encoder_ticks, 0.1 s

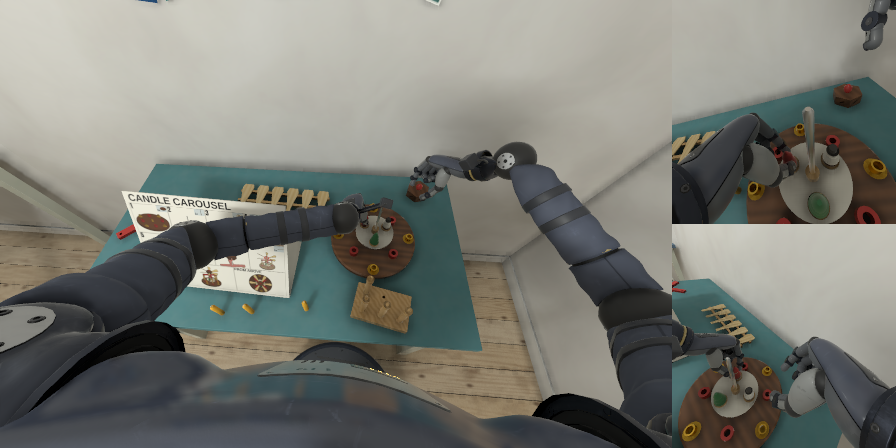R joints 43 39 -44 87 77 -58 3, 582 -142 235, -17 37 -91, 86 51 5, 21, tips 15 22 124, 15 72 125, 6 43 74, -10 40 66, -22 39 60. L joints 43 19 -78 88 7 -62 102, 556 -13 104, 12 -37 -92, -96 -28 -1, 4, tips 15 -31 124, 17 -57 126, 6 -44 68, -10 -41 61, -22 -40 55. Torso joints 816. Base. Camera 118 10 752, 52 8 -85, 15 -99 0
2532,2495,1548,3041,2924,1392,2078,21,15,22,124,15,72,125,6,43,74,-10,40,66,-22,39,60,2540,2270,1166,3046,2129,1345,3208,4,15,-31,124,17,-57,126,6,-44,68,-10,-41,61,-22,-40,55,816,0,0,2048

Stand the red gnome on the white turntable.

2532,2495,1548,3041,2924,1392,2078,21,15,22,124,15,72,125,6,44,74,-10,41,66,-21,39,60,2539,2269,1165,3045,2127,1346,3208,0,16,-35,124,16,-52,124,6,-44,68,-10,-41,61,-21,-40,55,816,0,0,2048
